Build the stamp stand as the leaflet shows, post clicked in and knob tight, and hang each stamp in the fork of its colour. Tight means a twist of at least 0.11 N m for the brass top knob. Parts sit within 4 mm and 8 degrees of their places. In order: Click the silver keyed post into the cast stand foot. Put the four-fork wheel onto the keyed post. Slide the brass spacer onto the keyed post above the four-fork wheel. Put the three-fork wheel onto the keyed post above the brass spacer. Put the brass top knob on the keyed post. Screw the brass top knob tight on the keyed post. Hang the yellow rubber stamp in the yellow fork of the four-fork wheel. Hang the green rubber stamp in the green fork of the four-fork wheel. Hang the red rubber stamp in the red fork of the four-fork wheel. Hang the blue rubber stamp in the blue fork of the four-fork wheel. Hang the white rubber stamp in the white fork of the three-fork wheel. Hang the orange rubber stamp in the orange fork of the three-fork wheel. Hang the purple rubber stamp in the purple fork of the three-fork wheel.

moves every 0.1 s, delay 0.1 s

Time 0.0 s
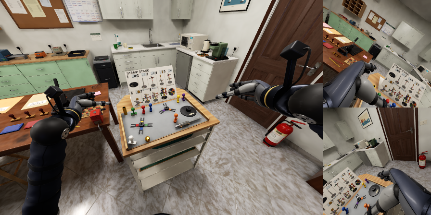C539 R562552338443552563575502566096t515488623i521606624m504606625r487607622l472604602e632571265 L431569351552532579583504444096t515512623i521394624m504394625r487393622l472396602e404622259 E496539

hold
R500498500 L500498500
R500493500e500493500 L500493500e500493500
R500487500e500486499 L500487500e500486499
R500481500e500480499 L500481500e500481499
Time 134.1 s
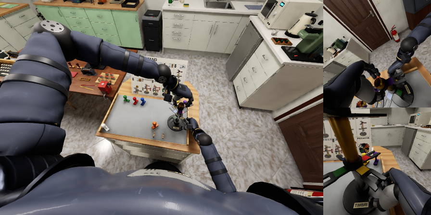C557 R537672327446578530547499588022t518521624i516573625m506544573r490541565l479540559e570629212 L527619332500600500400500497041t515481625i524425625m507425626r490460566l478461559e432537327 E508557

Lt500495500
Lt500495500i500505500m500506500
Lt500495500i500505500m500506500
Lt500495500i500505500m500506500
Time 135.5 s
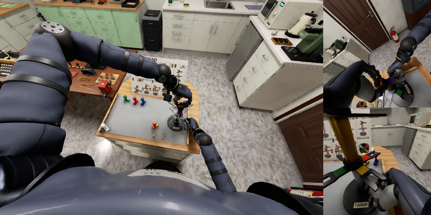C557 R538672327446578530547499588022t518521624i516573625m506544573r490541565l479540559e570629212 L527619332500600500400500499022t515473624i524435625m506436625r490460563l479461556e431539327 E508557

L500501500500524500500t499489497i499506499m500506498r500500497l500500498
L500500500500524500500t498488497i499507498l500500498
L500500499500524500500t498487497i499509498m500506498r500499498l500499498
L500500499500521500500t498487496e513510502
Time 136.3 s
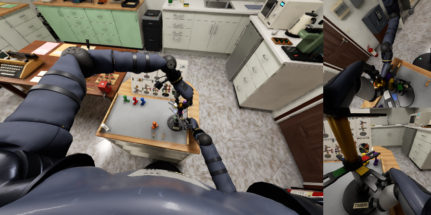C557 R537672327445578530547499588022t518521624i516572625m506544573r490541565l479540559e570629212 L528619332501600500417501556020t518472624i524434625m506439625r490459557l478459552e435554328 E508557

Lt495487496m500504498r500499499
L500500500500500500500
hold
Lt494487496r500499499
hold
L500500501500500500500
hold
Lt493487496
L500500500
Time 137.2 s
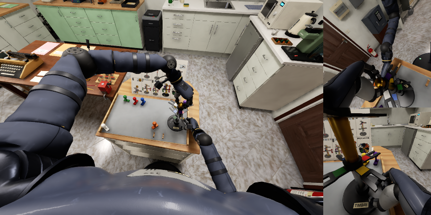C557 R537672327446578530547499588022t518521624i516572625m506544573r490541565l479540559e570629212 L528619332501600500417501556020t517472624i524434625m505439625r490457556l478458551e435554328 E508557

hold
Lt497493498i500505499m501502499
Lt501499500i500501500m500501500
Lt501501500i500498500m500499500
Lt501502500i500497500m500497500
Lt500503500i500496500m500496500
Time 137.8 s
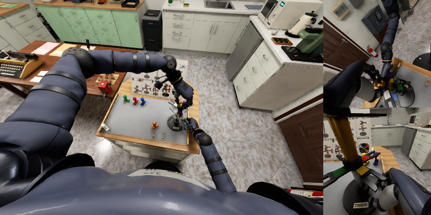C557 R537672327446578530547499588022t518521624i516572625m506544573r490541565l479540559e570629212 L528619332501600500417501556024t516474624i524432625m506438625r490457556l478458551e435554328 E508557

Lt500507500i500493500m500489500r500501502l500501501
Lt499507500m500488500r500501504l501502503
Lt499505500m500491500r500503504l501502506
Lm501497500r500501505l500500504
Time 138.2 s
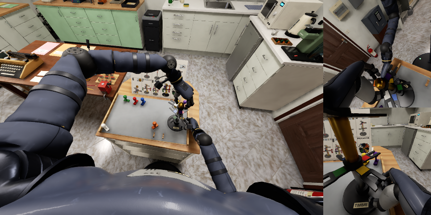C557 R538672327446578530547499588022t518521624i516572625m506544573r490541565l479540559e570629212 L528619332501600500417501556039t516480624i524426625m506426625r490458558l479460553e435554328 E508557

Ll500501503
Lr500500502l500500502
Lr500500502
Lr500500502l500500502
Lr500500502
Lr500500502
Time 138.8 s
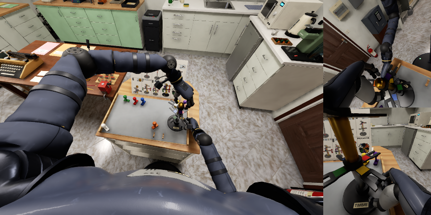C557 R537672327446578530547499588022t518521624i516572625m506544573r490541565l479540559e570629212 L528619332501600500417501556041t515482624i524425625m507425625r490460564l478460558e435554328 E508557

R500503498 L503499504r500500502
R500496498 L507497510500501501500
R502489498 L512495515
R505482498t499498500i500501500m500500502r500500501l500499501 L515493518
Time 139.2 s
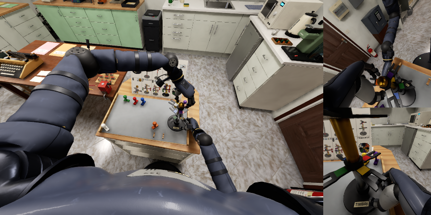C557 R538671326446579529547500588023t516520624i515574626m506544573r490541565l479540559e570629212 L529618334500600500417501556041t515482624i524425625m507425625r490460566l478460559e437554328 E508557

R507482497 L515493517
R506485497 L511495513
R504491498 L507497508
R502496499
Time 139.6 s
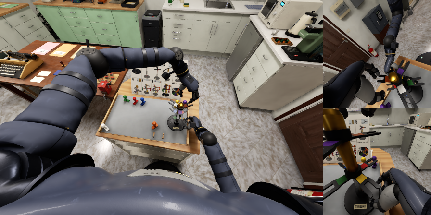C557 R540664325446579529547500588026t515519624i515575626m506544574r490540566l479539560e572628211 L535616341500600500418500557041t515482624i524425625m507425625r490460566l478460559e445555328 E508557

L500500501
L499500500500500500500
hold
R503497498 L498500501499498500500
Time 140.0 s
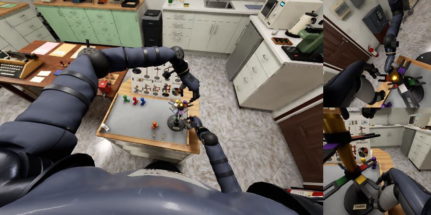C557 R540663325446579529547500588026t515519624i515575626m506544574r490540566l479539560e573628210 L535615341500600499418500557041t515482624i524425625m507425625r490460566l478460559e446555328 E508557

R511492494 L495501503498494501500
R519486492 L490502504497489502500e488496500
R524480495500498500500 L486503505497486502500e483492500
R522475507499496499500 L484502507496484502500e481495499
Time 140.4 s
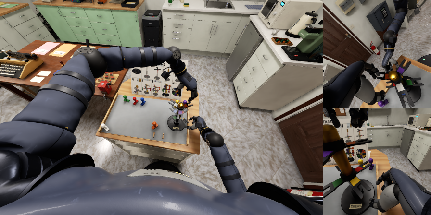C557 R544660323446579529547500588026t515519624i515575626m506544574r490540566l479539560e577627208 L533616342499600497413500549041t515482624i524425625m507425625r490460566l478460559e443554328 E508557

R516473524499493499500 L484502508495482502500e479497498
R510472537499491499500 L483504508494482502500e480498498
R506473543499490498500e527496556 L482505509494482502500e480497497
R501474545499489498500 L483502508494482501500
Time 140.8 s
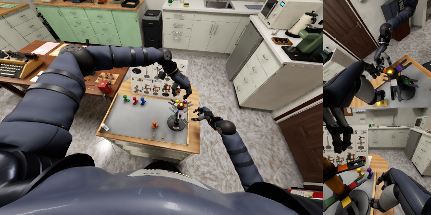C557 R552647333444580522537500593026t515519624i515575626m506544574r490540566l479539560e591624220 L525617345497599488403500523041t515482624i524425625m507425625r490460566l478460559e435552328 E508557

R495479545500488498500 L483502507495482500500
R486487544500488497500 L482503506495483500500
R476495542500488497500 L482503507495483500500
R469504538500487497500 L482503508494482500500
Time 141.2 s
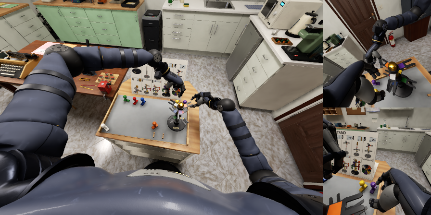C557 R548640352444582512520500598026t515519624i515575626m506544574r490540566l479539560e596620245 L518618348501598480400500497041t515482624i524425625m507425625r490460566l478460559e426551326 E508557

R465511534500488498500 L482503508494482499500e481494494
R466516528500490498500 L482503506495482499500
R471519521500492498500 L482503504495483499500
R480520514500495499500 L482503503495483498500
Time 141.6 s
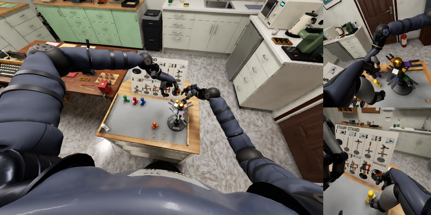C557 R535646365446584501503501600026t515519624i515575626m506544574r490540566l479539560e588618263 L511620351508596473405500470041t515482624i524425625m507425625r490460566l478460559e418550323 E508557

R491519506 L482503502495482498500
R498514501501499500500 L483503500495482498500
R500508499 L483503499495483497500e483488491
L483503497496482497500e484487491
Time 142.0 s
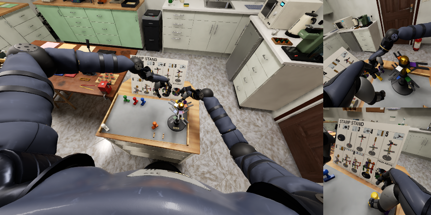C557 R531652368447584499499500600026t515519624i515575626m506544574r490540566l479539560e584617268 L504621352519593469416500446041t515482624i524425625m507425625r490460566l478460559e409548320 E508557

L483503496496482497500e486485491
L483503494496482497500e487486491
L482503493496482497500e489483491
L485503490496484496500e487489490
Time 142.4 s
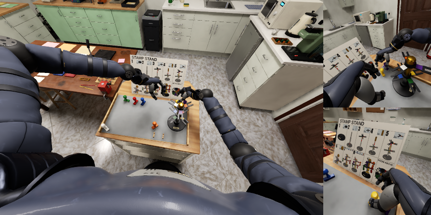C557 R531652368447584500499500600026t515519624i515575626m506544574r490540566l479539560e583617268 L497622350530591470431500428041t515482624i524425625m507425625r490460566l478460559e403541316 E508557

L487503490497486496500e478513486
L488502492497487496500e473526483
L486502493498485496500e471530479
L484503491498483496500
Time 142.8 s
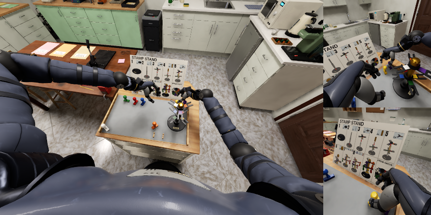C557 R531653368446584500500500600026t515519624i515575626m506544574r490540566l479539560e583618268 L491623347543587475450500413041t515482624i524425625m507425625r490460566l478460559e394545310 E508557

L484504490498482495500
L484503490498482495500
L484503490499482495500
L484503490499482494500
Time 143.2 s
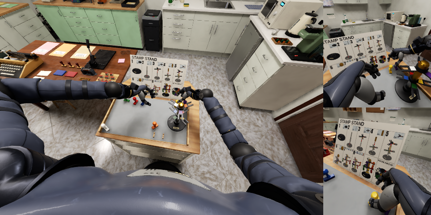C557 R531652368447584500500500600026t515519624i515575626m506544574r490540566l479539560e583618268 L485624343554583485474499403041t515482624i524425625m507425625r490460566l478460559e383557299 E508557

L484504489499482494500
L484504489499482495500
L485503490500484495500
L487502491501485495500
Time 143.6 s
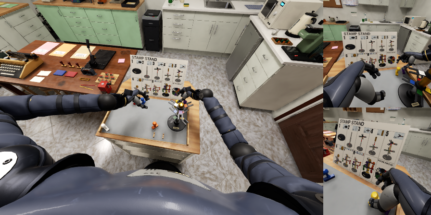C557 R531652368447584500500500600026t515519624i515575626m506544574r490540566l479539560e583617268 L478625339562578500501499400041t515482624i524425625m507425625r490460566l478460559e376565288 E508557

L490502493500488496500
L493502495500492497500
L496501497500495498500
hold
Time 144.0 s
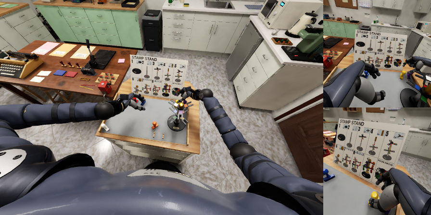C557 R531652368447584500500500600026t515519624i515575626m506544574r490540566l479539560e583617268 L474626337566574510516500401041t515482624i524425625m507425625r490460566l478460559e374567283 E508557

hold
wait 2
L500500499
L500500498
hold
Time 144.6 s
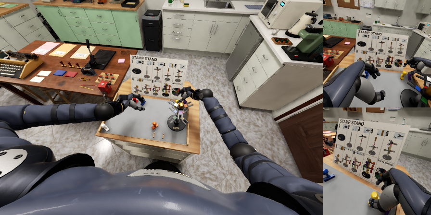C557 R531652368447584500500500600026t515519624i515575626m506544574r490540566l479539560e583618268 L474626336566574511517499401041t515482624i524425625m507425625r490460566l478460559e373567282 E508557

hold
R500501500500501500500
R500509500500502500500
R499517500500503500500t500505500i500495500
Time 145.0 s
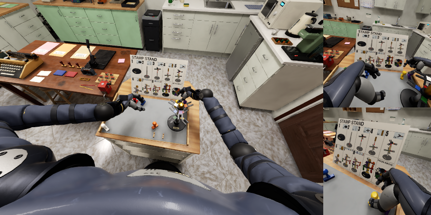C557 R531652368447585500500500600026t515519624i515575626m506544574r490540566l479539560e583618268 L474626336566574511517499401041t515482624i524425625m507425625r490460566l478460559e373567282 E508557

R499520500500503500500t500506500i500494500
R500518499i500494500
R501511499t500505500i500494500
Rt500504500i500494500
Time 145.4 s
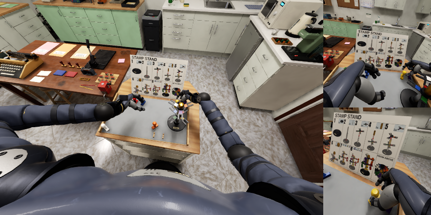C557 R531660368447585502504500600018t515524624i515570626m506544574r490540566l479539560e581619266 L474626336566574511517499401041t515482624i524425625m507425625r490460566l478460559e373567282 E508557

Rt500504500i500494500
Rt500505500i500494500
Rt500502499i500496499
Rt500506498i501492497m500500498r500500498l500501498
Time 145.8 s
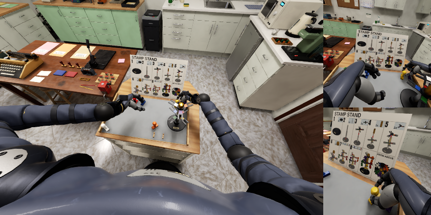C557 R531661368447584502504500600013t515527625i515565626m506544574r490540566l479539560e581619266 L474626336566574511517499401041t515482624i524425625m507425625r490460566l478460559e373567282 E508557

Rt500507498i501492497m500500497r500500497l501500497
R500500500t501509498i501492498l501500497
R500498500m500500497r500500497l501500497
R500486500m500500497r500500497
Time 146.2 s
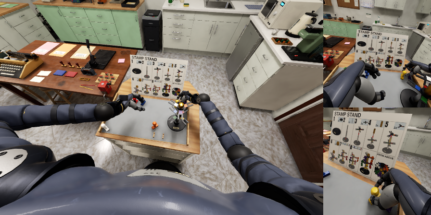C557 R531661368447585502504500600012t515527624i515563625m506544572r490540563l479539557e581619266 L474626336566574511517499401041t515482624i524425625m507425625r490460566l478460559e373567282 E508557

R501473499m500500497l500500498
R507463497m500500497r500500497l500501498
R514459493500501500500
R524459487500503500500m500500497r500501498l500501498
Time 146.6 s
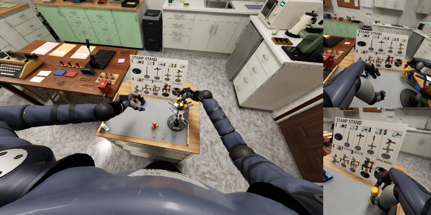C557 R531653368447585502504500600012t515527624i515563626m506544569r490540561l479539555e583618266 L474626336566574511517499401041t515482624i524425625m507425625r490460566l478460559e373567282 E508557

R533465481500504500500
R539471476499504500500
R539476471499504500500m500500498r499501499l500501499
R537484463500505500500
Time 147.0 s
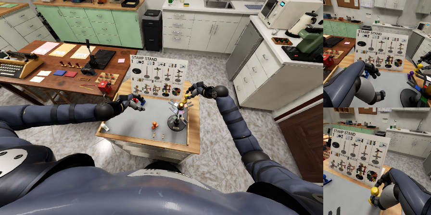C557 R543637362447585505509500600012t515527624i515563626m506544566r490541558l479540553e594616260 L474626336566574511517499401041t515482624i524425625m507425625r490460566l478460559e373567282 E508557

R533492457500505500500
R525497451499505501500
R517500447499505501500
R507502446500505500500
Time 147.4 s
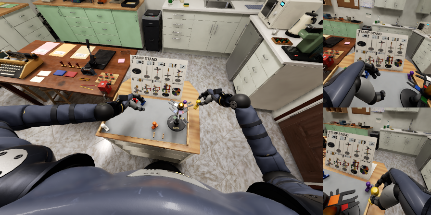C557 R558631343448585509517500599012t515527624i515563626m506544564r490542558l478541552e605615241 L474626336566574511517499401041t515482624i524425625m507425625r490460566l478460559e373567282 E508557

R496505446500505500500
R482512451499506500500
R471518459499506500500
R466520469500505500500
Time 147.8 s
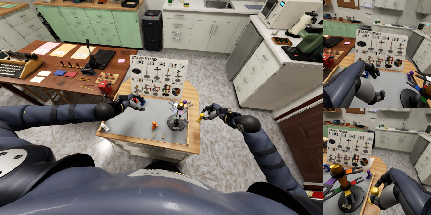C557 R557633321449585514525500597012t515527624i515563626m506544564r490542558l478541552e606614219 L474626336566574511517499401041t515482624i524425625m507425625r490460566l478460559e373567282 E508557

R467519479500504500500
R474514492
R483508501
R492504504
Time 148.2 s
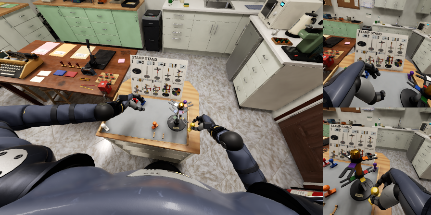C557 R544640312450585517531500595012t515527624i515563626m506544564r490542558l478541552e594620209 L474626336566574511517499401041t515482624i524425625m507425625r490460566l478460559e373567282 E508557

hold
hold
hold
R499500500501503501500
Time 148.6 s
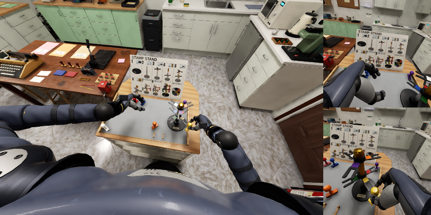C557 R542642312450585516531500595012t515527624i515563626m506544564r490542558l478541552e591622209 L474626336566574511517499401041t515482624i524425625m507425625r490460566l478460559e373567282 E508557

R499500502501505501500
R498501502501506501500
R498501503502506501500
R496501506502504501500
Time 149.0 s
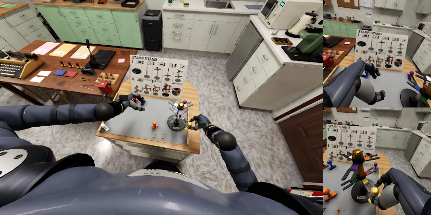C557 R542642313450584520537499593012t515527624i515563626m506544564r490542558l478541552e588623208 L474626336566574511517499401041t515482624i524425625m507425625r490460566l478460559e373567282 E508557

R493500509501503500500
R490500512
R490501513
R492502510
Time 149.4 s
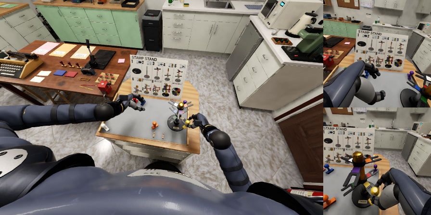C557 R539642317450583524541498591012t515527624i515563626m506544564r490542558l478541552e581626210 L474626336566574511517499401041t515482624i524425625m507425625r490460566l478460559e373567282 E508557

R494503505
R498502502
hold
hold
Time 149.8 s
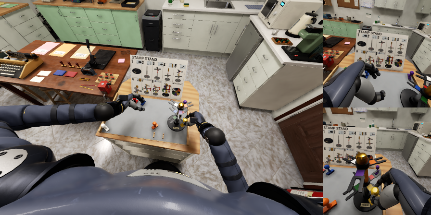C557 R537643320451583524541498591012t515527624i515563626m506544564r490542558l478541552e579627213 L474626336566574511517499401041t515482624i524425625m507425625r490460566l478460559e373567282 E508557

hold
Rt500504499i500496499
R500501500t501500500i500499500
Rt500498500i500502500
Rt500497500i500503500
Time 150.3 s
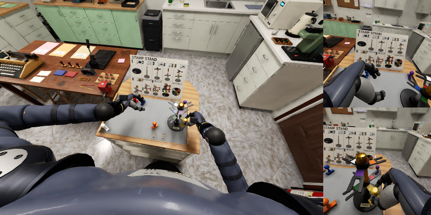C557 R537643320451583524541498591013t515526624i515564626m506544564r490542558l478541552e579627213 L474626336566574511517499401041t515482624i524425625m507425625r490460566l478460559e373567282 E508557

Rt500496500i500504500
Rt500493500i500509500m500500502r500500502l500500502
Rt500495500i500509500r501498503l501498503
Rm500500506r500499506l501498503
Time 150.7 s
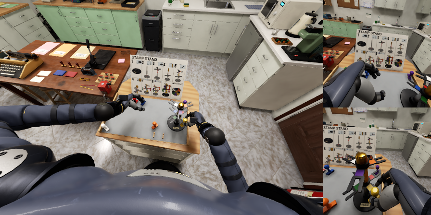C557 R537643320451583524541498591022t515521624i515571626m506544565r490542559l478541553e579627213 L474626336566574511517499401041t515482624i524425625m507425625r490460566l478460559e373567282 E508557

Rm500500506r500499505l500499502
Rm500500506r500500504l500500502
Rm500500504l500500502
Rm500500503r500500502
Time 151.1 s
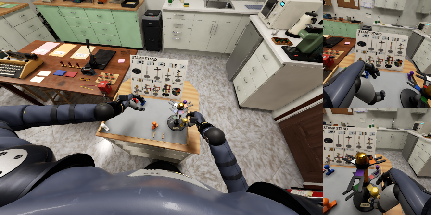C557 R537643320451583524541498591026t515519624i515576626m506544571r490540564l478540556e579627213 L474626336566574511517499401041t515482624i524425625m507425625r490460566l478460559e373567282 E508557

Rl500500502
hold
Rl500500502
Rl501500501 Lt500501500i500498500
Lt499507501i498491502m499509497
Lt499518501i495481501m498523480
Lt500525500i495478500m499530461
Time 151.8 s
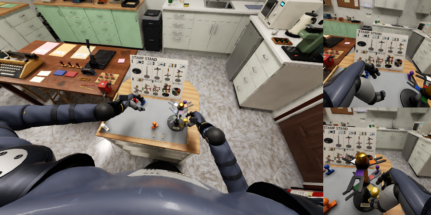C557 R537643320451583524541498591026t515519624i515576626m506544574r490540566l479539559e579627213 L474626336566574511517499401044t515483625i523422626m506427625r490460566l478460559e373567282 E508557

Lt500523498i494479497m501521455
Li496488497m501508471
Lt500506498m501502490
Lm500500496
